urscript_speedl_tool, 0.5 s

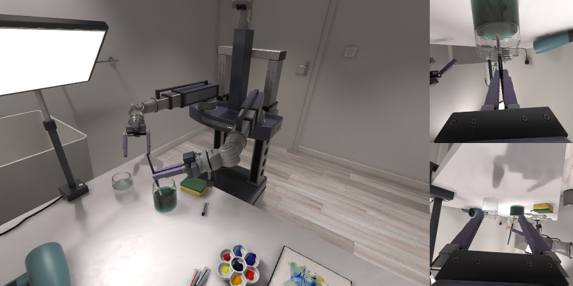R -306 456 734, 23 50 -84, 96 0 27, 80. L -167 407 527, -95 29 -9, 10 0 -100, 7. Camera 542, 2 48 88, 100 -4 0

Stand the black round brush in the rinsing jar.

speedl(in_tool([0.036, 0.001, 0.019, 0.00, 0.00, 0.00]), a=5) # right
rq_move(0) # right
speedl(in_tool([0.038, 0.002, 0.012, 0.00, 0.00, 0.00]), a=5) # left
rq_move(255) # left
